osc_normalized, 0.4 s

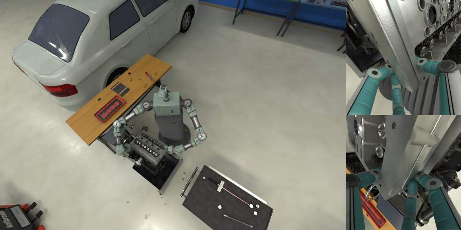R 373 -453 902, -53 17 -83, 60 -61 -51, 38, tips 0 -43 145, 17 10 151, 12 13 136. L 423 -52 867, -26 -65 -72, -39 -61 69, 25, tips 0 24 143, -1 -15 143, -6 -22 140. Base. Camera 906 167 2515, -49 -7 -87, 0 100 -9

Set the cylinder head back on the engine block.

[-0.003, 0.011, -0.018, -0.035, -0.011, -0.013, 0.45, 0.000, -0.223, 0.070, 0.309, 0.176, 0.294, -0.094, 0.178, 0.138, -0.035, 0.024, -0.026, 0.037, 0.004, -0.019, 0.88, 0.000, 0.000, 0.000, 0.000, 0.000, 0.000, 0.000, 0.000, 0.000, 0.000, 0.000, 0.000]
